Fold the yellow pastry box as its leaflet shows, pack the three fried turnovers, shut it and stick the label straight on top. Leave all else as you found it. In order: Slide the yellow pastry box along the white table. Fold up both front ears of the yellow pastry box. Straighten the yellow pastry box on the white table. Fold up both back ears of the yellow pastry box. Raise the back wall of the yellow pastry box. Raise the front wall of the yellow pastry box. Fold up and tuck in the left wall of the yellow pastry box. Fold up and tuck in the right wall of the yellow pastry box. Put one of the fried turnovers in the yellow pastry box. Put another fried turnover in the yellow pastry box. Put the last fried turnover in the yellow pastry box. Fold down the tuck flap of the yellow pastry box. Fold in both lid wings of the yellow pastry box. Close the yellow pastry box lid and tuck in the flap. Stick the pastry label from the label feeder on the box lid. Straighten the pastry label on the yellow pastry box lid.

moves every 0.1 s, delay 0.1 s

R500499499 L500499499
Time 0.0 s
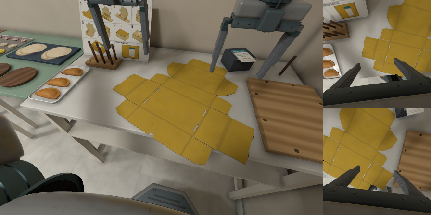C550 R557560338500600500597500478128e629507295 L471553361500600500598500478128e392502332

B497503500
B490509500
B481518500
B471527500
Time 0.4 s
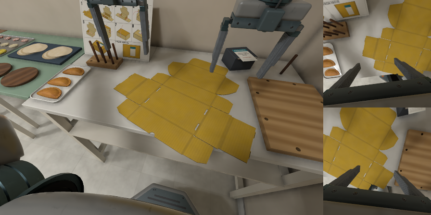C550 R557560337500600499597500478128e628507295 L470554361500600499598500478128e392502332

B463534499
B458539499
B456542500
B455543500
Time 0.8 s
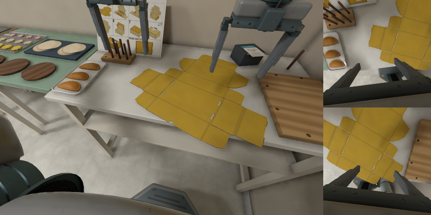C550 R557559337500600500597500478128e631507296 L471553361500600500598500478128e395502334

B456541499
B459538499
B464533500
B471527500
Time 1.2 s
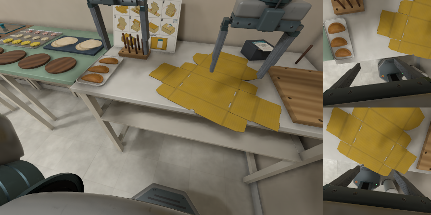C550 R557559338500600500597500478128e631507297 L471553361500600500598500478128e395502334

B480519500
B490509500
hold
hold
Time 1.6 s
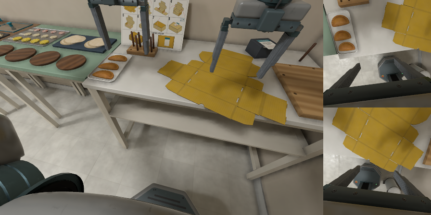C550 R557560338500600500597499478128e630507295 L471554361501600500598499478128e394502333

hold
hold
hold
hold
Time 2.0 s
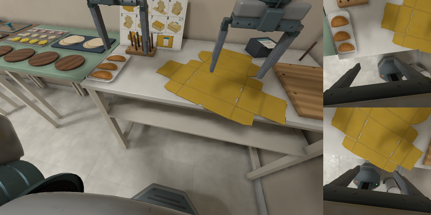C550 R557560338500600500597500478128e629507295 L471553361500600500598500478128e392502332

hold
hold
hold
hold
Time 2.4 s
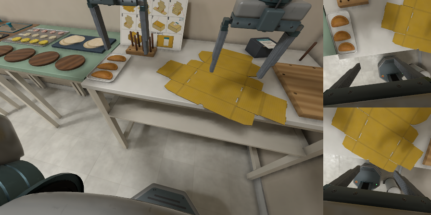C550 R557560338500600500597500478128e628507295 L471553361500600500598500478128e392502332

R503502499500501500468 L503501500500501500479
R520514500500505500500 L516511509500503500500
R541529502500510500460 L532523520500507500469
R557541503500514500468 L545533528500509500500
R563546503500516500460e539533472 L551536531500510500478
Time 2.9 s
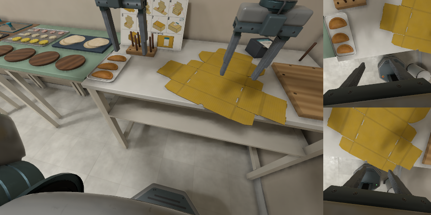C550 R562564338500600500596500473080e633510293 L475557364500600500597500475085e397503335

R563546502500516500468e537532469 L551537531501511500500
R562544502501516500460e533530469 L550536530501511500479
R560544502501515500500 L549536530501511499500
R557541502501514499500 L549536531501510499479
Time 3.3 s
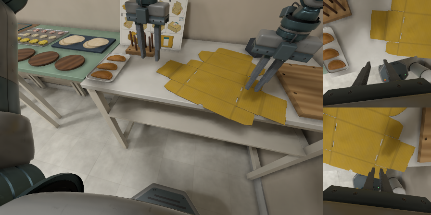C550 R583579339499600500590500456002e645521282 L491569374500600499593500463042e412508345

R541530502500510499500 L549537532501510499500e554523520
R524517501500506499500 L550537532501511499478e556523517
L548536531502511500500
L544534529502510499500
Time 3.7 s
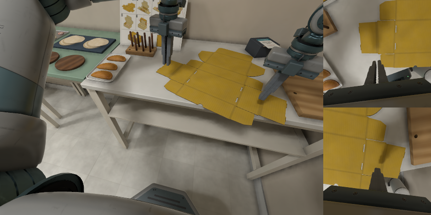C550 R598591340500600500583500445000e652529275 L508581385500600499588500452000e429515352

L532524520501507499500
L518513512501504499500
hold
L501500501
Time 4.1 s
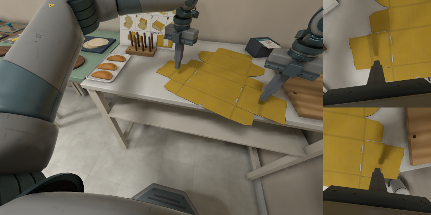C550 R599591340500600500583500444000e652529274 L520591393500600499583500444000e443522355

hold
hold
hold
hold
hold
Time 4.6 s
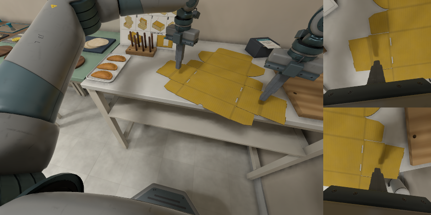C550 R599591340500600500583500444000e652529275 L521591394500600500583500444000e444522355

R498498498 L497498498
hold
hold
R498498499
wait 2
R498515500 L499516500
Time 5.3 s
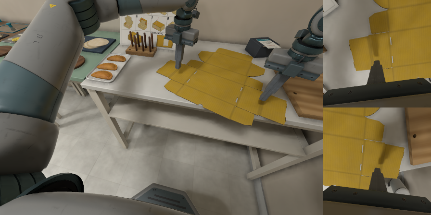C550 R598591340500600500583500444000e652529275 L520591393500600500583500444000e444522355

R498530501 L499531500
R498535501 L498536501
R499528501 L499528501e502514503
R499516500 L498516498500499500500e501506501
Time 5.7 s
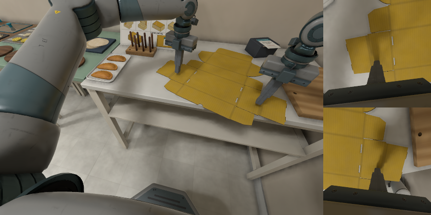C550 R598598341500600500583500444000e653533275 L520599394500600500583500444000e443527356

R500507501501498500500 L496507494500497500500e498502500
R503504507500492500500 L489505485500492500500
R506504515500486500500e495501509 L483505475500487500500
R507504523500481500500 L477505466499482500500
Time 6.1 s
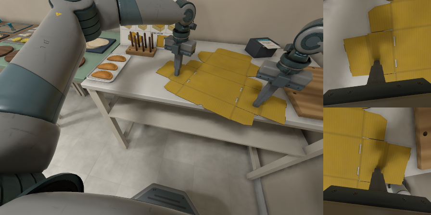C550 R599602342500600500584500446000e653535276 L519601393500600501584500447000e442527357

R507504527500479500500 L475505460499478500500
R506504530500478500500 L476505458499477500500
R504504530500478500500 L479505459499478501500
R502504523501483500500 L485505467498483501500
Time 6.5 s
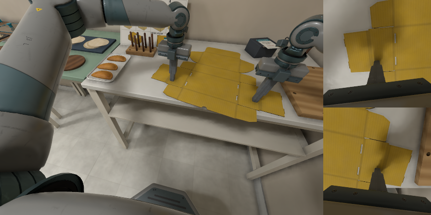C550 R601602350500600500594500466000e650535281 L513601382501600502594500467000e432524355

R501504516501488500500 L490505477498489501500
L494505486
R500504504
R500504502 L497505495499499500500
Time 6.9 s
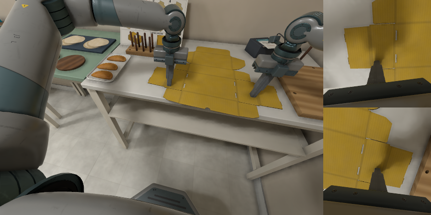C550 R602602356500600500598500482000e648535284 L509601374500600501598500482000e427522354

hold
hold
hold
R499500500 L498501498499500501500e503498500
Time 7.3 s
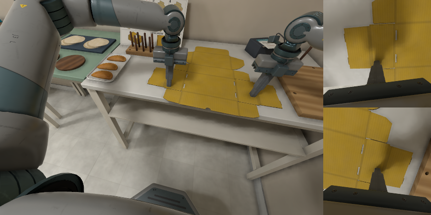C550 R602602356499600500599501483000e648535285 L509601373501600501598499483000e426522354

R499495498 L497496497
R499489488500501499500 L491489490499502501500
R500483475500503499500 L482483481500504500500
R501483461500504500500 L473483470500507500500
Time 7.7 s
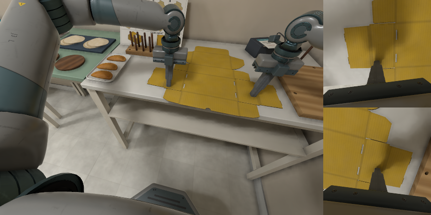C550 R601601355500600500598500482000e648535283 L508601371500600500598500482000e426521353

R502489453500505500500e518497468 L469489464500508500500
R503495449500506500500e518500466 L476500472
R503499451500506500500e517499465 L487508485
R502503465e512504476 L496515495
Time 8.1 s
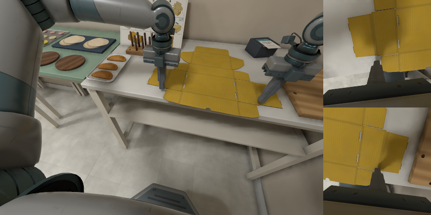C550 R602597341500600501597500477000e654533274 L500597362500600501597500475000e416518350

R500509481e506505489 L500517498
R499514493 L503513498
R498516498 L505507498
R495512500 L509502497
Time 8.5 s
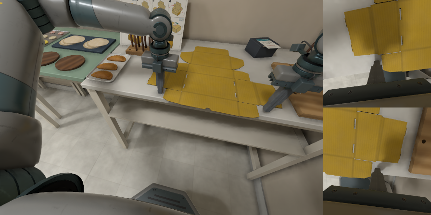C550 R603599333500600501596500474000e657534267 L499602361500600500597500474000e416521351

R492506501 L511501496
R490502502 L510501496
R489500502 L507499497
R490500502 L504495498
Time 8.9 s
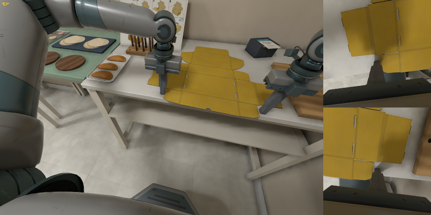C550 R601602333500600500597500474000e657536268 L502602360499600500597501474000e419521352

R491498502 L503488498500501499500
R492494501 L506480498e504489497
R492488501 L509475496
R491480501 L515472494
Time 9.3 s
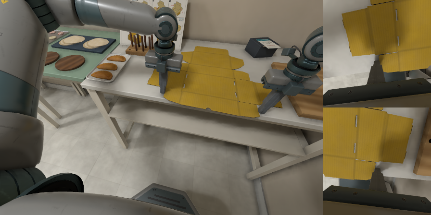C550 R600602333502600500596498473000e656535270 L502600360498600500597502474000e419519351

R488474502 L516473494
R484472504 L501485498
R483474504e492486510 L485501503
R497485501e499493499 L480523505
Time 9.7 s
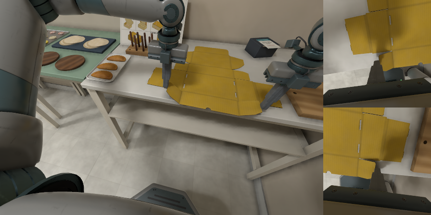C550 R598595334502600500596498474000e654532272 L505591359498600500597502474000e422514350

R515498495e507502486 L486536503
R521520493e510512484 L499531499
R514535495e508519491 L508516496
R501532498 L511496496
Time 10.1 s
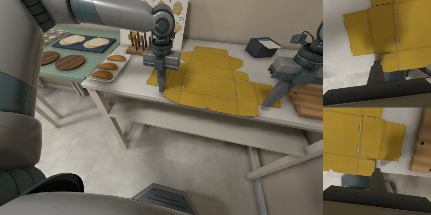C550 R600593333500600500596500474000e656531269 L501600360500600500596500474000e417519351

R492517501 L510483496
R488496502 L511475496500500498500
R486481503 L515472494499500495500
R482473504501500503500 L521473492498500492500e504492498
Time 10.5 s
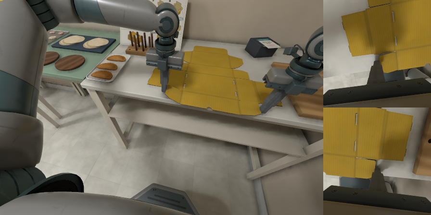C550 R600601333501600500596499474000e656535269 L503597360500600500597500474000e420518351

R479471506501500505500 L526477491497500490500e502496499
R475473507502500508500 L530483490496500488500e502502501
R473476508503500510500 L533489490496501486500e502508503
R470480508504500512500 L537495489496500486500
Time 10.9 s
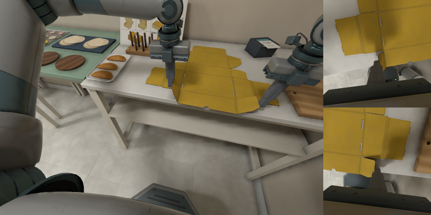C550 R595592335496600501596504474000e654531272 L511589357509600498596490474000e421515350

R466485508504500514500 L540503488496500486500
R461494509504500514500e497505508 L539513488497500487500
R459504511504501513500e496508511 L535521490497500488500
R460514510503501512500e497512511 L528527491497500489500
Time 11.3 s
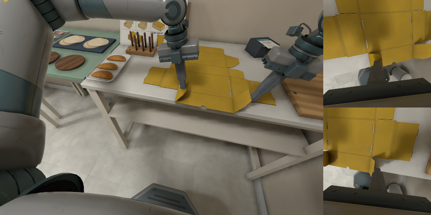C550 R584587338482598505595518475000e654531273 L524589354524597494593475475000e423520352

R464522509503500512500 L522529492497500490500
R470527507503500511500 L514522494
R475529505503500510500 L506509497
R484522503 L494489501501500502500
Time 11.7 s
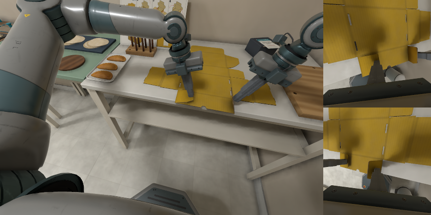C550 R572594341469595508591532475000e653536276 L533599351535593490590464476000e425528355

R493510501 L484474504502500507500
R505489498500500497500 L470466508504500513500
R515472495498500492500 L458465510505500516500e498464489
R529465491497500487500 L453467511505500518500e497462487
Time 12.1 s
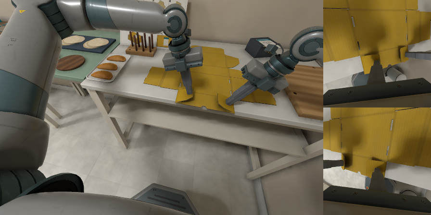C550 R569598342465593509590537475000e653540276 L529593353529595492592470475000e424524353

R539465488496500483500 L455468511504500517500
R544467486495500482500e497471495 L468476508503500512500
R543468487495500483500e496473496 L481486504502500507500
R531476490496500488500e497481497
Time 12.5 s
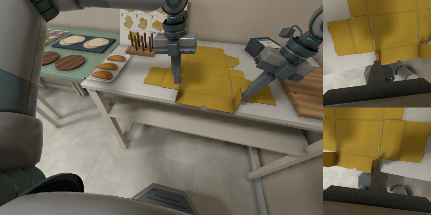C550 R580587339480598506594520474000e653531275 L515582356512599497596488474000e423512349

R517486494e497489500 L496498500
R507494497499500496500
hold
R500498499500500499500
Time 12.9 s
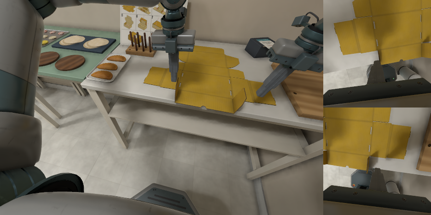C550 R588581336491600502596510474000e652526273 L513581357509600498596491474000e422511349

hold
hold
hold
R509505524499499497500 L492505525501500503500
R519512548499498495500 L484511551501499505500
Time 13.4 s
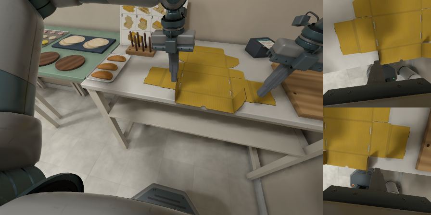C550 R589581336491600502596509474000e652526273 L513582357509600498596491474000e422511349

R525521566498498493500 L481519570501498507500
R525528569498498493500e473509544 L482526573501498507500e516521510
R521536564 L491534567e522524511
R518541556 L500540558
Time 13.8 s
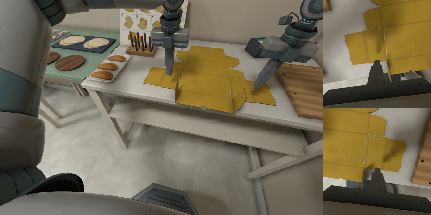C550 R595587354497600500597503476000e646528285 L508587376502600498597497475000e425516351

R512537541 L504537543
R507529525 L504530528
R503519511 L502521514502500500500
R501512503 L501514504
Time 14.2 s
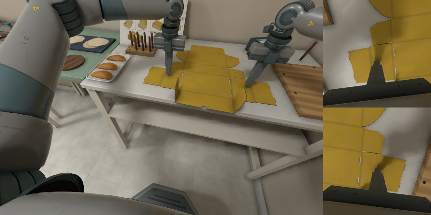C550 R600599370499600499597501476000e639533294 L508599392500600499597500476000e432524354

R500506499 L501508499
R502505496 L502506495
R507505487 L507506486
R511505478 L512506477
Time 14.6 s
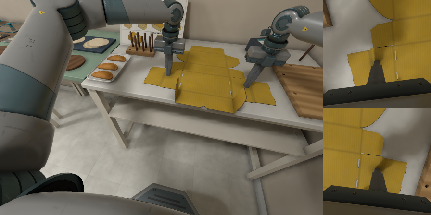C550 R601602371500600501597500476000e640535295 L509602394500600501597500476000e433526356

R512505477 L512506477
R509505483 L509506483
hold
L503506495
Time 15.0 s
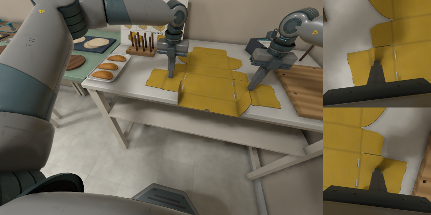C550 R604601366499600501597501476000e644535290 L512601389500600501597500476000e434525356

hold
hold
R500500498 L500501497
R500495501 L499496500
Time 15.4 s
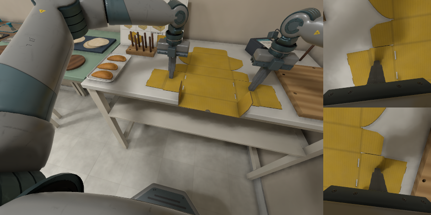C550 R604601365499600501597501476000e645535290 L512601388500600501597500476000e434525355

R504489510 L498490511e504495499
R510483520 L497484523e509496500
R516484530 L496484536e515500501
R521490537 L496490544e521508503
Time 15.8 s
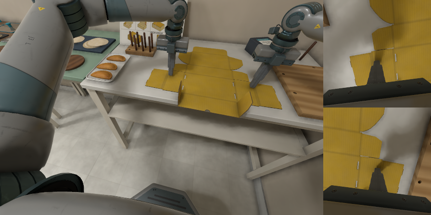C550 R606598369499600500597501476000e642534291 L512598393500600500597500476000e435524355

R525496542 L496496549e527512504
R525498541 L496499548e531513504
R518503529 L497503534
R509508515 L498508517
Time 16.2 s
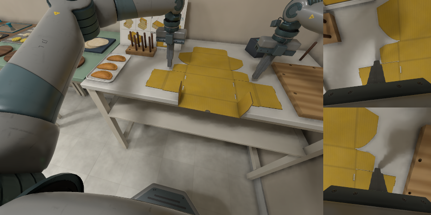C550 R614597383499600499597501476000e635534299 L511597408500600499597500476000e442527355

R502513504 L499513505
R499515500 L500515500
R496512500 L503513498
R493507501 L506508498
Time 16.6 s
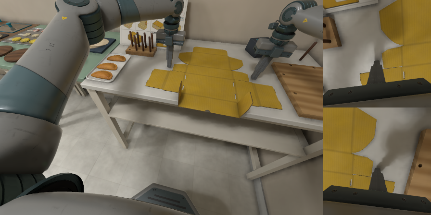C550 R615601385499600500597501476000e633536301 L510601411500600500597500476000e445530356

R489501502 L509502497
R487500502 L511501496
R490500502 L510501496
R493498501 L507500497
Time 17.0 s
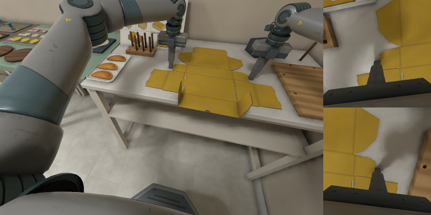C550 R612602386500600500597500476000e632537303 L513602411499600500597501476000e447531357

R494494500 L506495497
R494487500 L506489497
R492480501 L508480497
R488474501 L511474495
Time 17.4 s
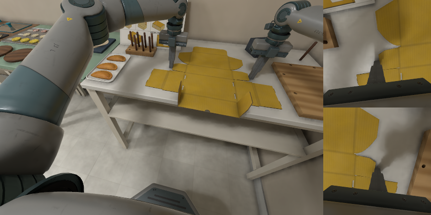C550 R612601386501600500597499476000e632536303 L513601411498600500597502476000e448530356

R483471503 L515471494e517488496
R483473503 L515473494e517488496
R496484500 L502484498
R513500496 L485501502
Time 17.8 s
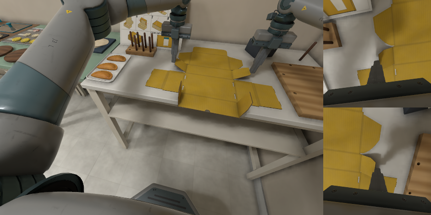C550 R609591387501600500597499476000e629532304 L517592410499600500597501476000e451525355

R518522494 L480522504
R512535495e508516497 L486534502
R499530498e502514501 L498531498
R492516501 L507516497
